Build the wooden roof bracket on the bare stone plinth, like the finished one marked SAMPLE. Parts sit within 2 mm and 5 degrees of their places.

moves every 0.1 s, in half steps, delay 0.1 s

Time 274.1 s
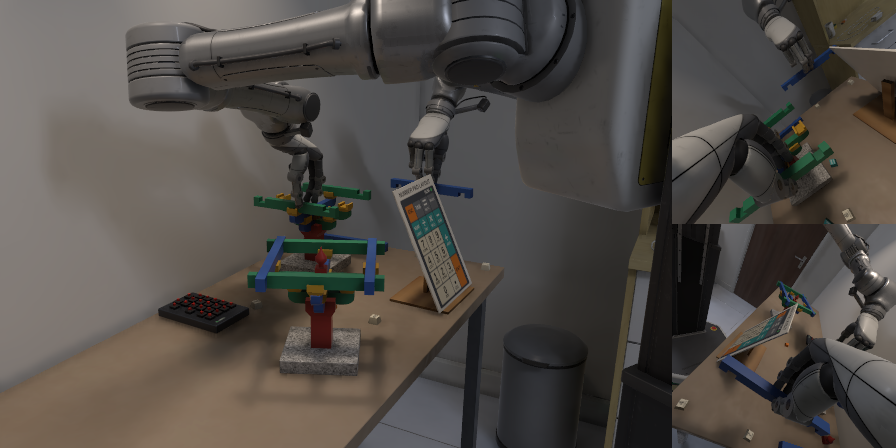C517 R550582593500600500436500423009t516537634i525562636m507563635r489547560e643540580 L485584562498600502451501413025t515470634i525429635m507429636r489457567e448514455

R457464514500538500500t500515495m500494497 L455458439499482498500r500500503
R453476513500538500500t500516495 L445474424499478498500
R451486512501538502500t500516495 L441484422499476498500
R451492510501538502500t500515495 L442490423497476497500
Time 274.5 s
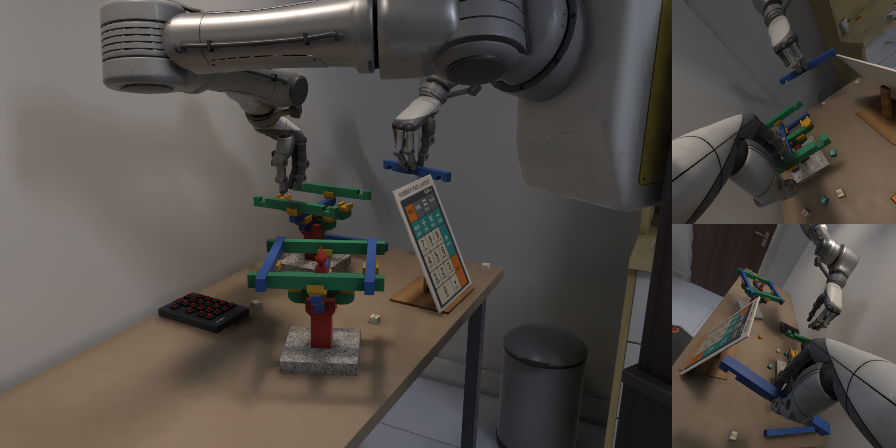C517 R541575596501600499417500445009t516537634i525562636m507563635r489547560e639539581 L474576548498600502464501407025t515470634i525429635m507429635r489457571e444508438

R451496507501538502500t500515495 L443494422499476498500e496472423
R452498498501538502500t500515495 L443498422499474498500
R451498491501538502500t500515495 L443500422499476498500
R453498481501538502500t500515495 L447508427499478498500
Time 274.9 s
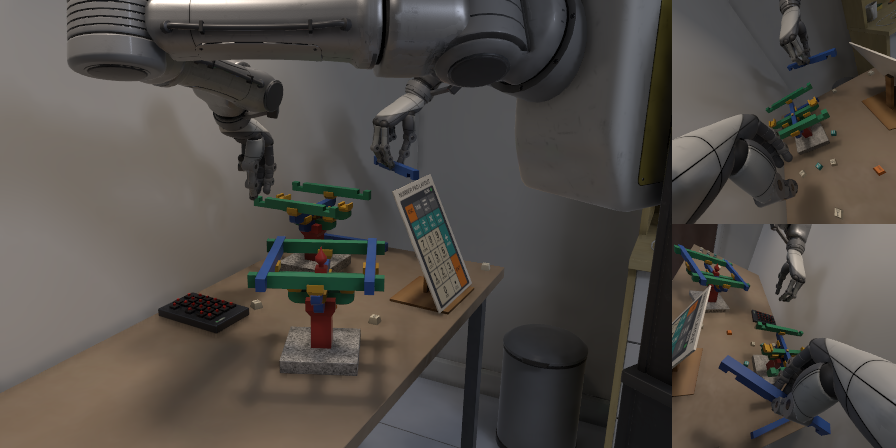C517 R531575598500600499406500467009t516537634i525562636m507562635r489547560e635540580 L463575534499600501479501402025t515470634i525429635m507429635r489457571e444503424

R456498474501538502500t500515495 L452518436499482498500
R458498468501538502500t500516495 L469528456498488501500
R462498464501536502500t500515495 L487530477498494501500
R467500460501536502500t500515495 L498518491
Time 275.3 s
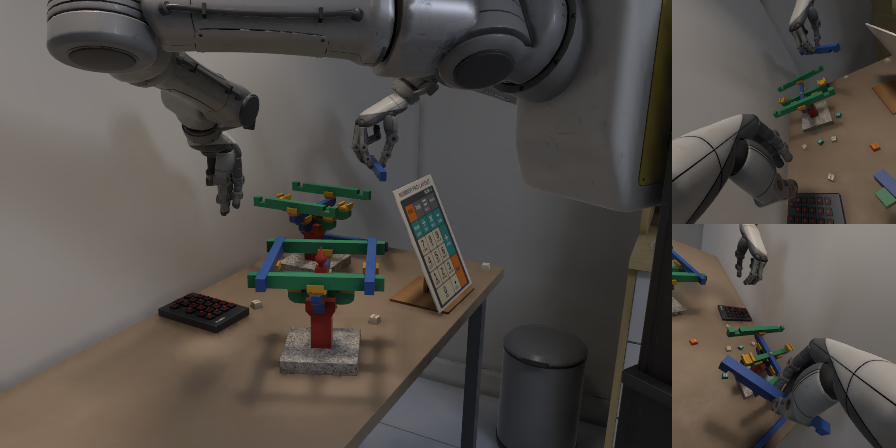C517 R520574593500600499400500495009t516537634i525562636m507562635r489547560e629543578 L453579520500600500493501400025t515470634i525429635m507429635r489457571e446500411

R469498456500538500500t500515495 L502504499
R470498452500538500500t500515495
R468502449501538502500t500515495
R467512447501538502500t500515495 L503498497
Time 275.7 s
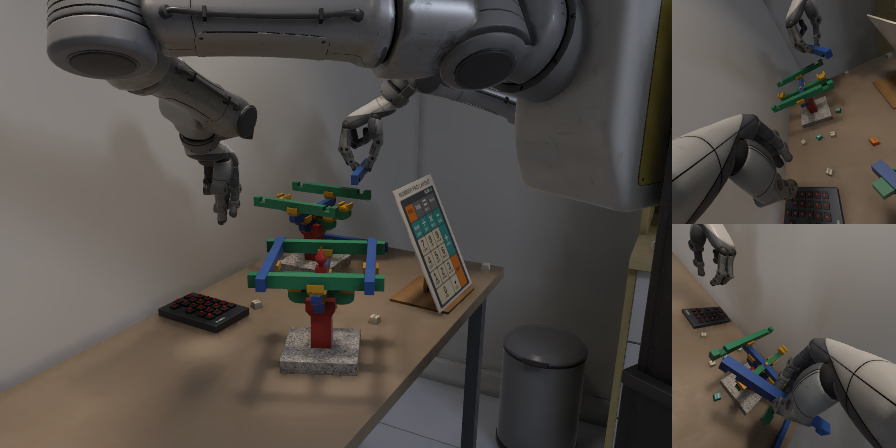C517 R513574584500600499403500523009t516537634i525562635m507562635r489547560e622549574 L452582520500600500493500400025t515470634i525429635m507429635r489457571e446501411

R468520451500536500500t500515495
R478532464500526500500t500515495
R489538480500514500500t500515495
R499526493500506500500t500515495
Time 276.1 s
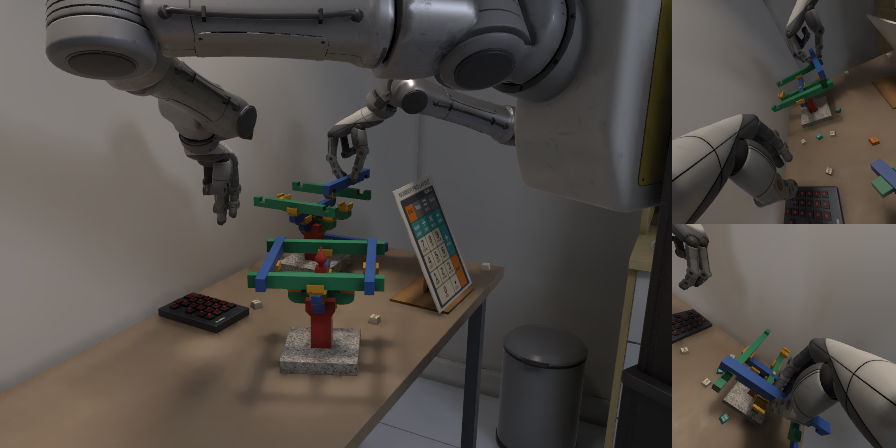C517 R506578574499600499412499547009t516537634i525562635m507562635r489547560e613556567 L452582519500600500493500400025t515470634i525429635m507429635r489457571e446501411

R503506497t500516495
Rt500515495
Rt500515495
Rt500515495
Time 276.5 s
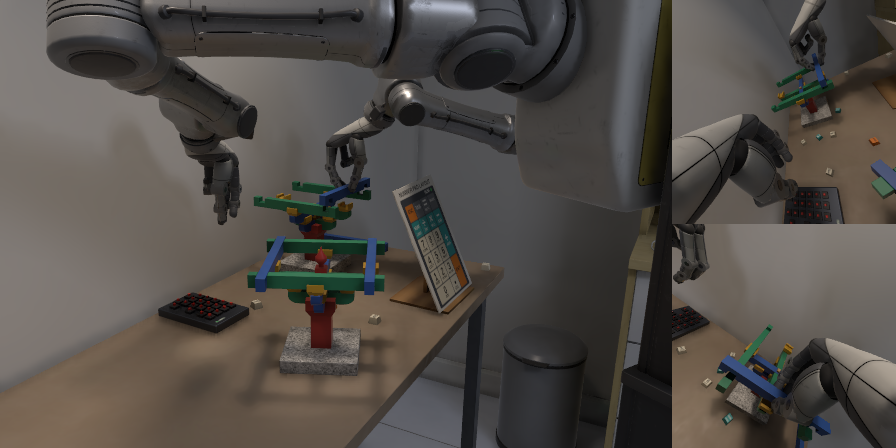C517 R505582573499600499413499549009t516537634i525562635m507562635r489547560e613558566 L452582519500600500493500400025t515470634i525429635m507429635r489457571e446501411

R502500499502498499500t500515495
R502504499502496499500t500515495
R502502499502496499500t500515495i499491497
Rt500515495
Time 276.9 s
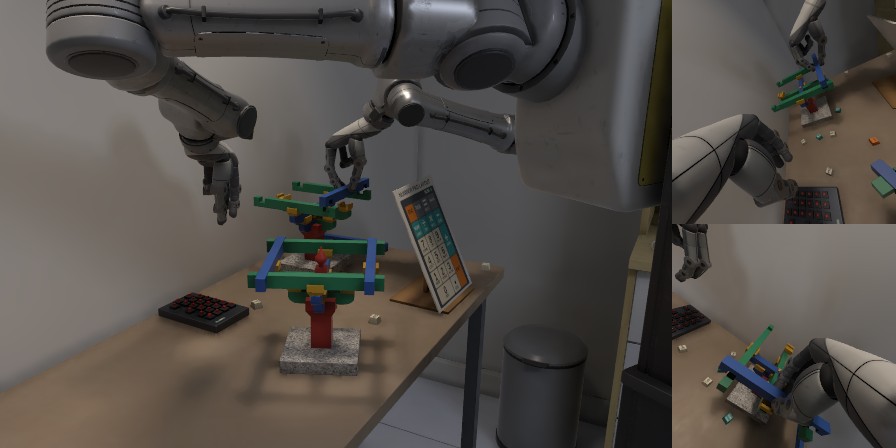C517 R505583573500600500412500548009t516537634i525562635m507562635r489547560e613558566 L452582519500600500493500400025t515470634i525429635m507429635r489457571e446501411

Rt500515495
Rt500515495
Rt500515495
Rt500516495
R504498499t500516495
Rt500515495
Rt500515495
Rt500515495
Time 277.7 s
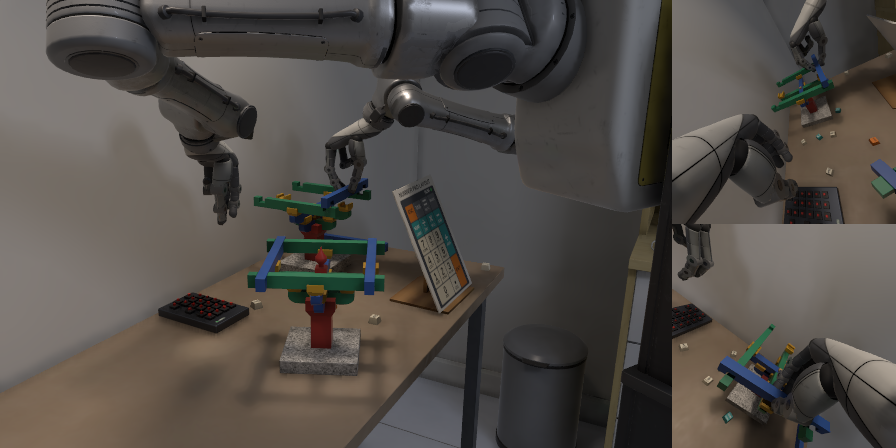C517 R505583573500600501412500547009t516537634i526562636m507563635r489547560e613557566 L452582519500600500493500400025t515470634i525429635m507429635r489457571e446501411

Rt500516495
Rt500516495
R503496500500502500500t500515495
R503496500500504500500t500515495
R503498497500504500500t500515495
Rt501516495
Rt501516495
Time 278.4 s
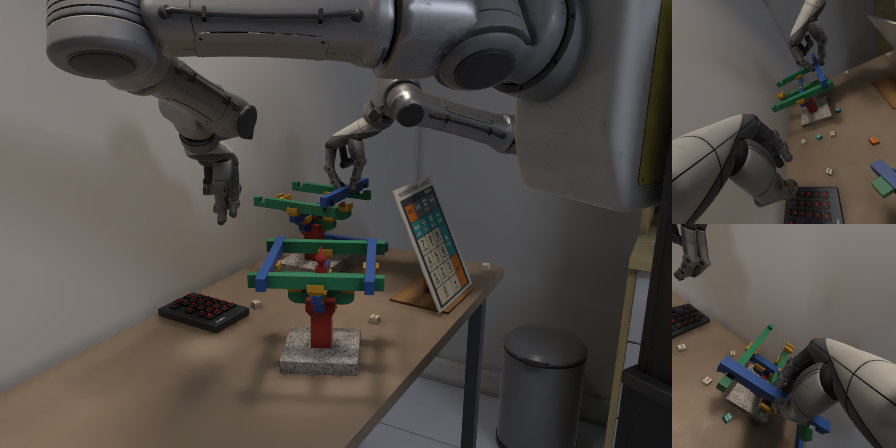C517 R505583573500600500413500549009t516537634i526562636m507563635r489547560e612558566 L452582519500600500493500400025t515470634i525429635m507429635r489457571e446501411

Rt501515495
Rt501515495
R503498500t501515495
Rt501515495
R503500500t501515496
R502502499503500500500t501515496
R503504497504500499500t501516495
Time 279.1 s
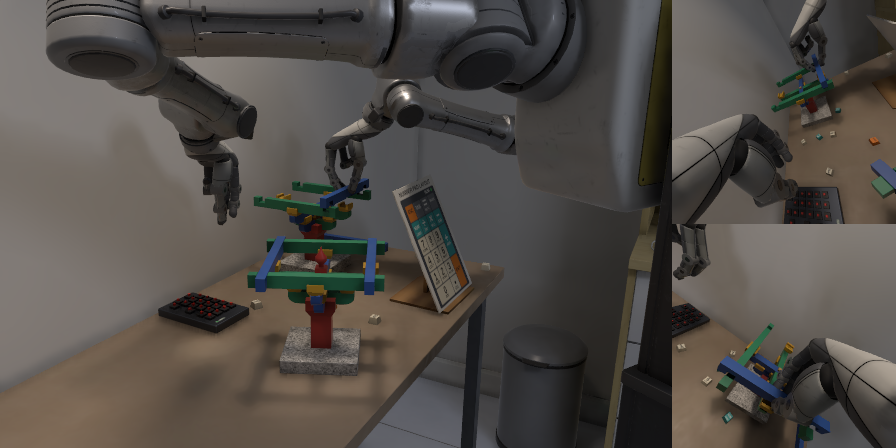C517 R505583573500600501413500549009t516537635i526562636m507563635r489547560e612558565 L452582519500600500493500400025t515470634i525429635m507429635r489457571e446501411

R503506497t501516495
R503506497t501516495
R503504500t501516495
R503502500t501516495
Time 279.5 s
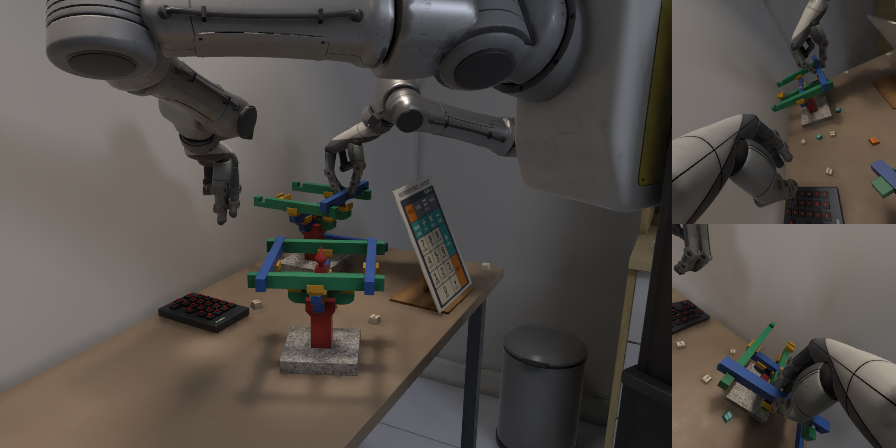C517 R505585573501600502413500549009t516537635i526562636m507563635r489547560e612558565 L452582519500600500493500400025t515470634i525429635m507429635r489457571e446501411

R503502500502500499500t501516495
R503502497t501516495
R503502497t501516495
Rt501516495i497491497
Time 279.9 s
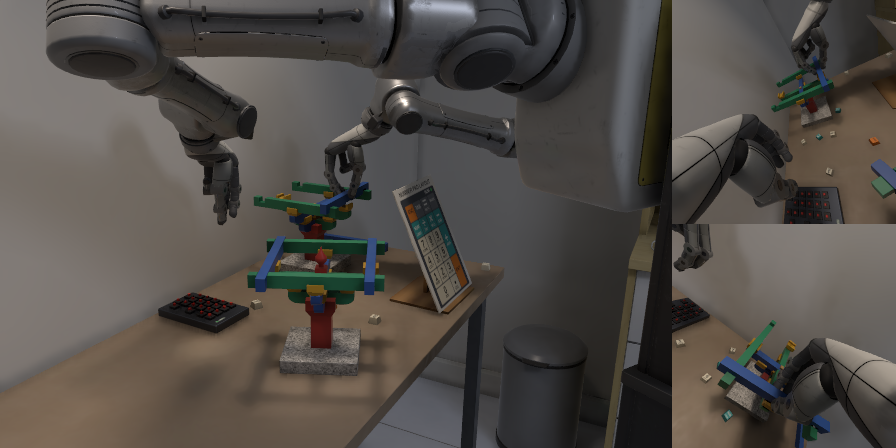C517 R505585573502600503413500549009t516537635i526562636m507563635r489547560e612559565 L452582519500600500493500400025t515470634i525429635m507429635r489457571e446501411

R503500500503500500500t501516495
R502500499501500502500t501516495
R502500499t501516495m499495498
R503500500498502501500t501516495
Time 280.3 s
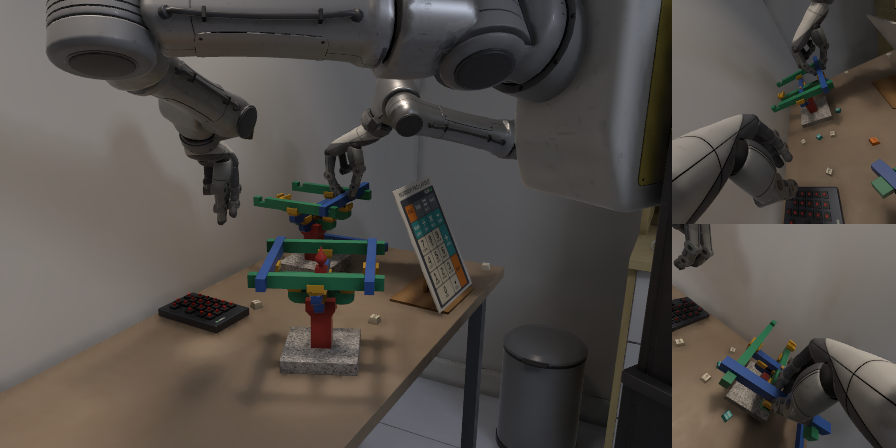C517 R505586573501600504413499549009t516537635i525562636m507563635r489547560e612559565 L452582519500600500493500400025t515470634i525429635m507429635r489457571e446501411

R503500500498502501500t501516495
R503500500496500501500t501516495
R503500500496500501500t501516495
Rt501516495
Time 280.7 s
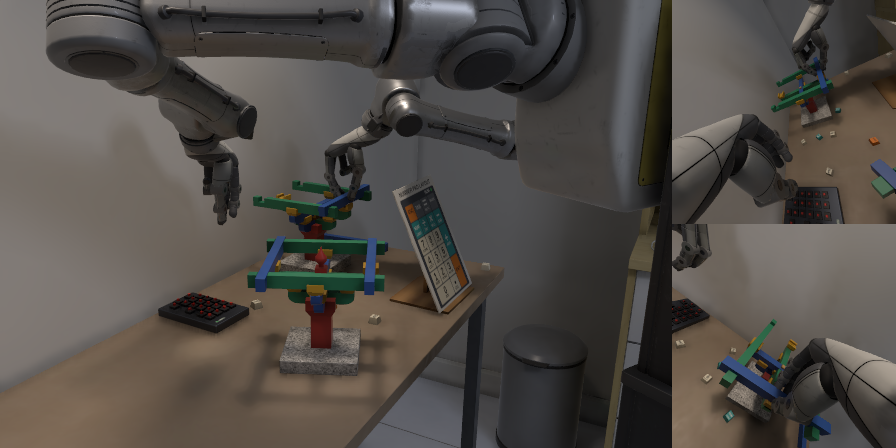C517 R505587573501600501413500550010t516537635i525562636m507563635r489547560e612559564 L452582519500600500493500400025t515470634i525429635m507429635r489457571e446501411

R506498501500500503500t501516495
Rt501516495
R503498500t501516495
Rt501516495
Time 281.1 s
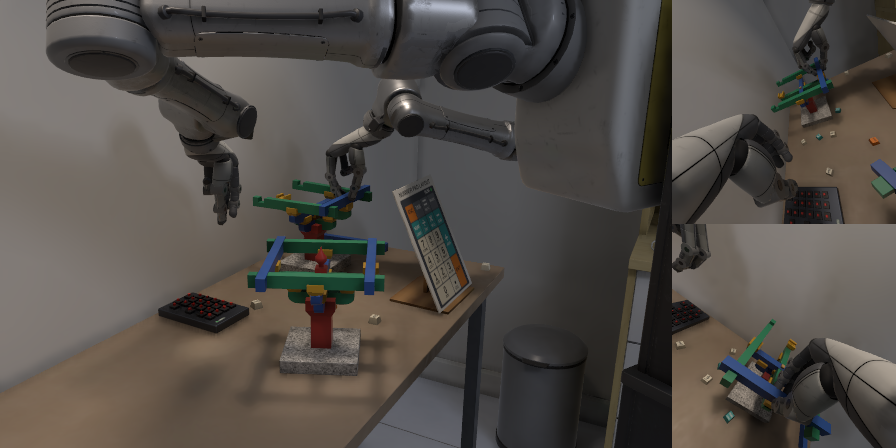C517 R505587573500600501413499550010t516537635i525562636m507563635r489547560e613560564 L452582519500600500493500400025t515470634i525429635m507429635r489457571e446501411

Rt501516495
Rt501516495
R503496500502498499500t501516495
R502492499502498496500t501516495
